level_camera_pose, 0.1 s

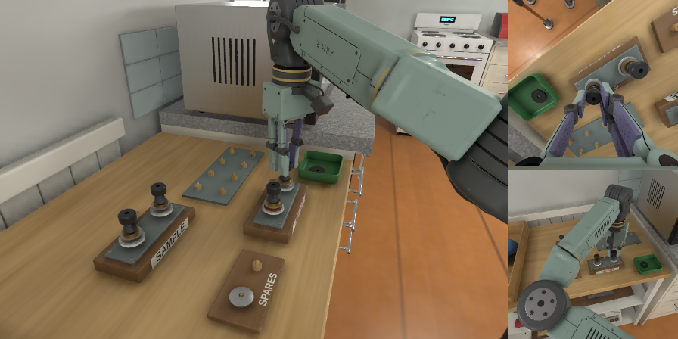R 62 277 547, 0 100 0, -79 0 -62, 23. Camera 369, 0 48 88, 100 -1 0
R516569387500600500421500438023

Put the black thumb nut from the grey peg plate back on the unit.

R516570387500600500436500423034
